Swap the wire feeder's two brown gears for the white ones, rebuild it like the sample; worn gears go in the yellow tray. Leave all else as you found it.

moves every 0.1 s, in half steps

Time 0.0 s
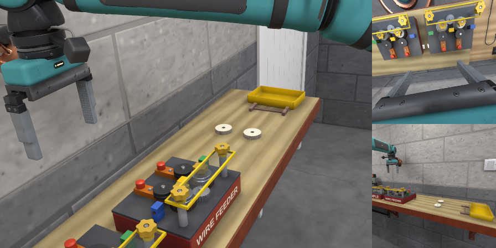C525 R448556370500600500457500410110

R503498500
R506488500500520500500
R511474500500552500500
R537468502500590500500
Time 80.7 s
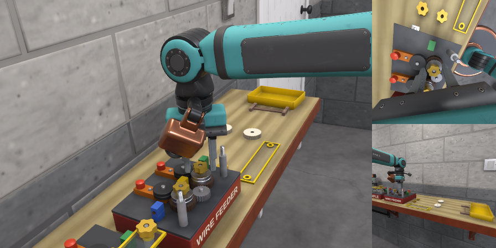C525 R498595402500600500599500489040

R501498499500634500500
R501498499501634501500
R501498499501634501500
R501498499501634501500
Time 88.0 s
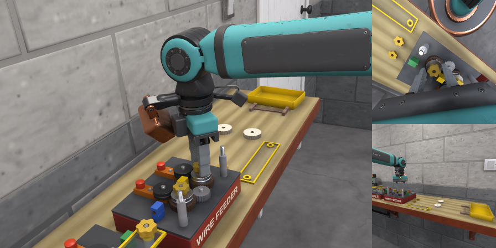C525 R498595402500600500521500402040

R501498499500636500500
R501498499500636500500
R501498499501636501500
R501498499501634501500
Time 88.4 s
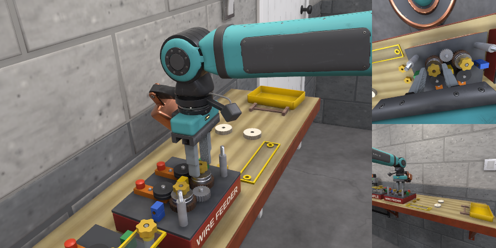C525 R498595402500600500443500418040

R501498499501634501500
R501498499500634500500
R501498499500634500500
R501498499500634500500
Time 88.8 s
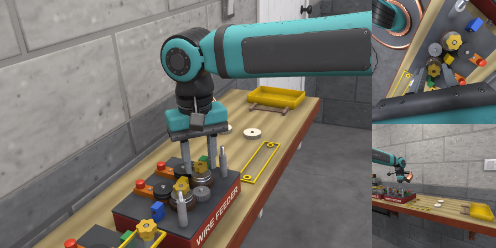C525 R498595402500600500401500484040

R501498499500634500500
R501498499500634500500
R503498500500634500500
R503498500500636500500
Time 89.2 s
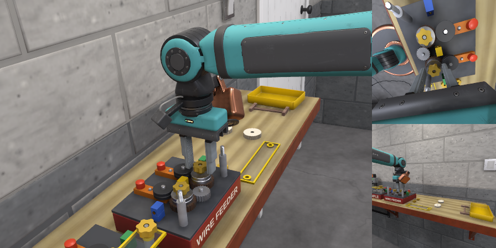C525 R498594402500600500420500561040

R503498500500636500500
R501500499500630500460
R501500499500594500500
R501498499500550500500
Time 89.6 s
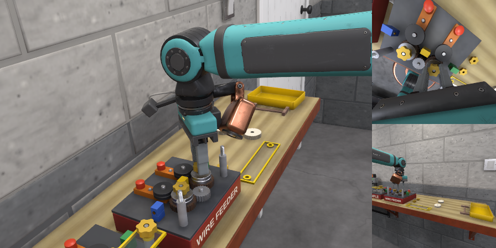C525 R498595402500600500478500598026

R501498499
R501498499500496500500
R501498499500458500500
R501498499500414500500
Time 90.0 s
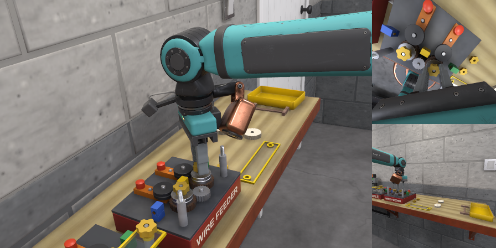C525 R498595402500600500469500595026

R501498499500380500500
R501496499500368500500
R501496499500364500500
R501496499500364500500
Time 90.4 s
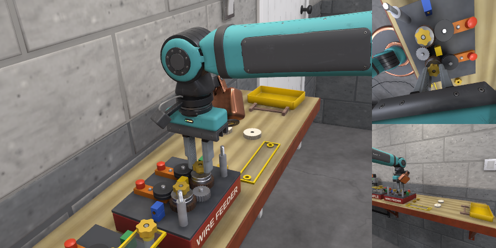C525 R498594402500600500411500545026

R501496499500364500500
R501496499500364500500
R501494499500364500500
R501494499500364500500
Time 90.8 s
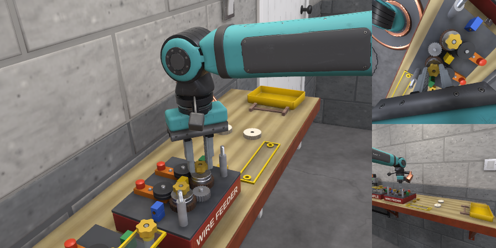C525 R498594402500600500406500466026

R503494497500364500500
R503494497500364500500
R503494497500364500500
R503492497501364499500
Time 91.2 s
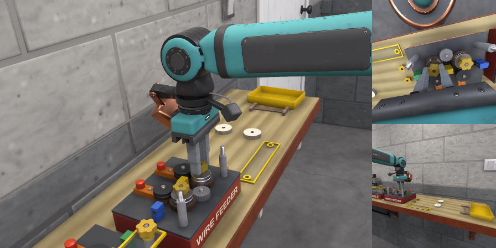C525 R498594402500600500460500408026

R503492497501364499500
R503492497501364499500
R503492500501364499500
R503492500500368500500
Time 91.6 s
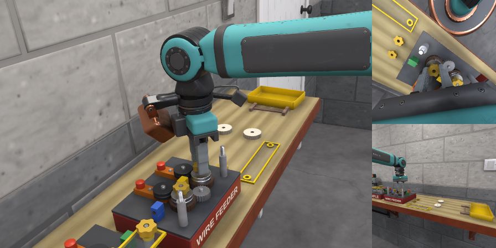C525 R498594402500600500540500408026

R503492500500404500500
R503492500500448500500
hold
hold
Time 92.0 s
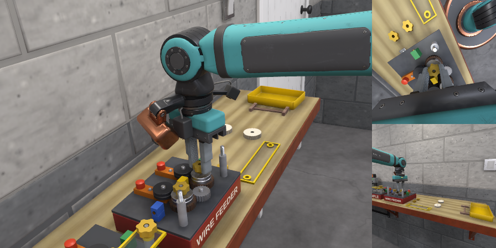C525 R498594402500600500568500426026

hold
R503492500501456501500
R503492500503410500500
R503492500503374500500
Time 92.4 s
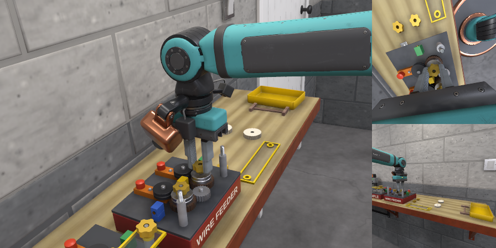C525 R498594402500600500587500451026

R503492500500366500500
R503492500500364500500
R503492500500362500500
R503492500501362501500
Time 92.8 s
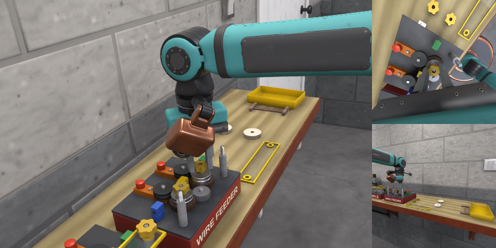C525 R498594402500600500595500530026

R503492500500364500500
R501492499500392500500
R501494499500436500500
hold
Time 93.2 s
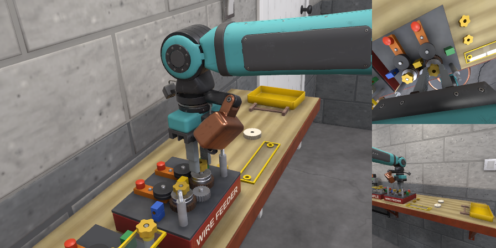C525 R498593402500600500563500577026

hold
hold
R501482499
R503464503500508500500
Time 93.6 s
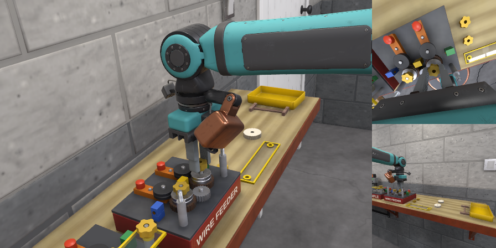C525 R498593402500600500563500578026

R503446519500544500500
R507444540500588500500
R510456575500622500500
R513474602500636500500
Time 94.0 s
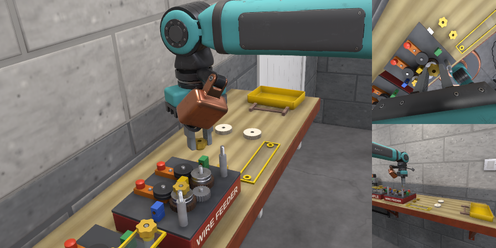C525 R499584410500600499593500537026

R518494622500640500500
R519506630501640499500
R519520630503640500500
R517530628503640500500
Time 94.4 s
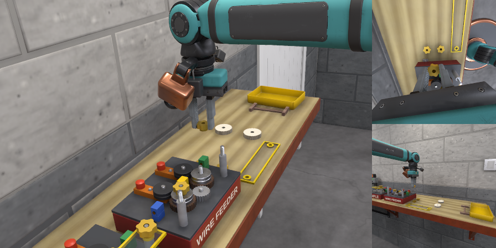C525 R502585432500600499589500455026

R516550621503640500500
R515564611501638499500
R513588591501638499500
R511602568501636499500
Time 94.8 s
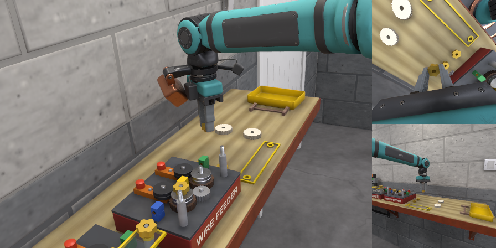C525 R504597451500600499526499403026

R507606540503624500500
R503594519503606500500
R501572504503568500500
R501548499
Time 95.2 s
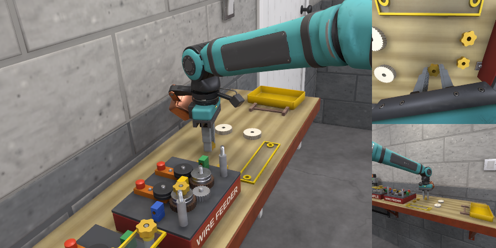C525 R505613455500600500469500405026

R500524497
R500510497
hold
hold
R500500497500500500514
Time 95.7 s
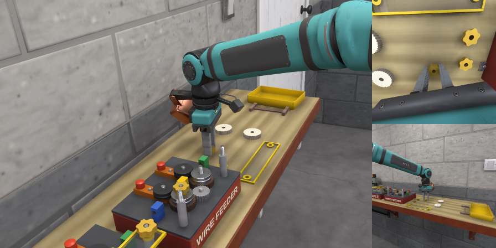C525 R505615455500600500467500405026

hold
R501500499
hold
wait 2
R500480497500504500500
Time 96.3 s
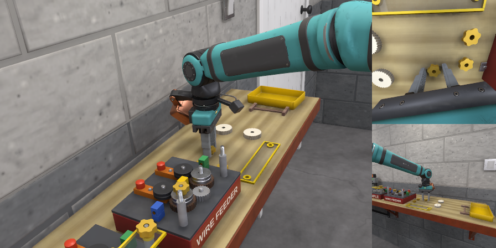C525 R505616455500600500467500405040

R502458496500514500500
R499424490501546501500
R497400479501578501500
R491386454500604500500
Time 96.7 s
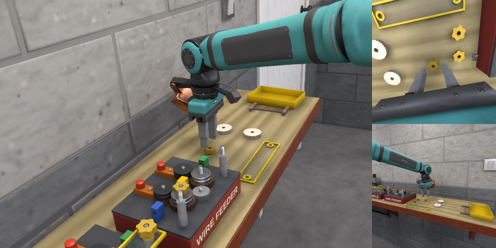C525 R504608454500600500454500411040

R486388429500614500500
R483406407500616500500
R477424396500614500500
R476444391499612501500
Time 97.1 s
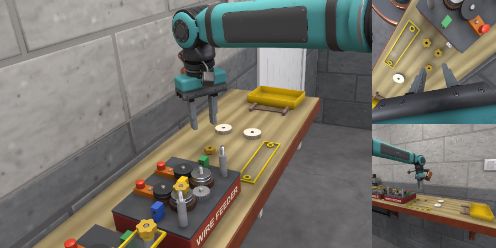C525 R502590442500600501409500459040

R475460387499610501500
R476470386499608501500
R475480384499608501500
R475486384499608501500
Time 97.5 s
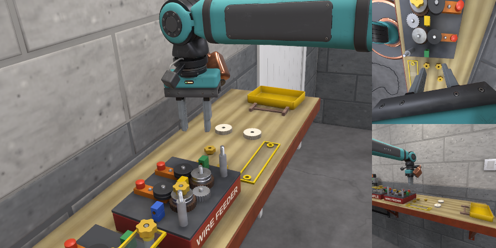C525 R497582421500600501405500532040

R474494383499608501500
R475498381499606501500
R475508384499604501500
R475522387499602501500
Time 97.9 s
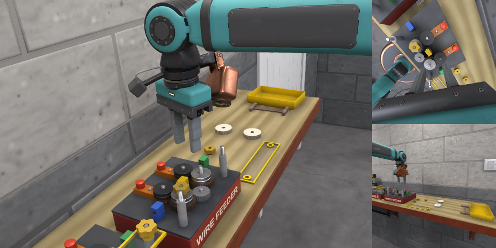C525 R492582401500600501443499582040

R477538399497602500500
R483554426497598500500
R492560456499586501500
R497556481499556501500
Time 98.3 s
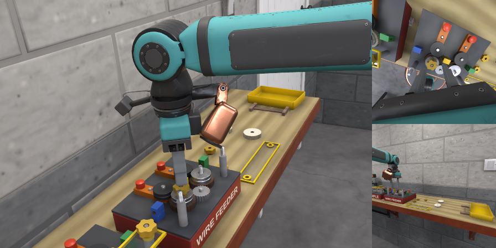C525 R489588387501600501492499600040

R500542494
R501522499
R501510499
R501500499499500501500
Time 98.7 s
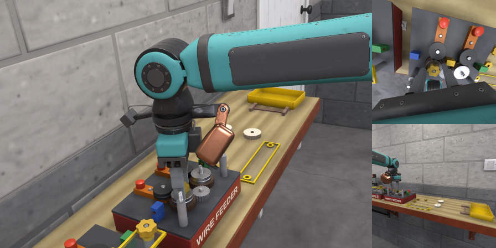C525 R489595386500600500510500600040

hold
hold
R503498500500500500460
hold
hold
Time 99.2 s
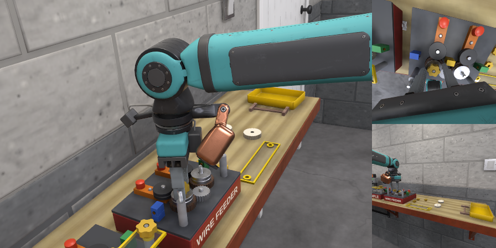C525 R489595386500600500510500599040

R501498499
hold
hold
R501498499500486500500
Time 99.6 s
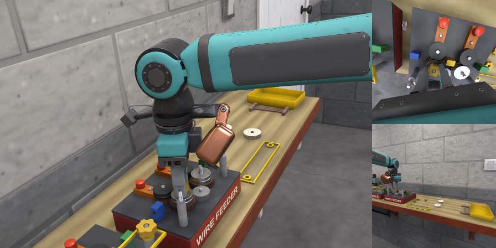C525 R489595386500600500510500600026

R501498499500446500500
R501498499500404500500
R501498499500374500500
R501498499500366500500
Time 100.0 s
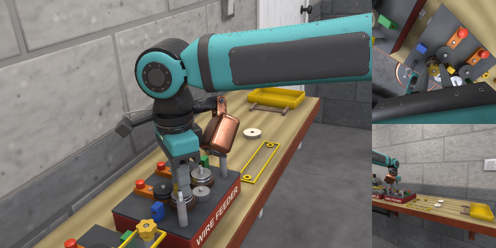C525 R489595386500600500456500590026

R501498499500364500500
R501498499500364500500
R501498499500364500500
R501498499500364500500
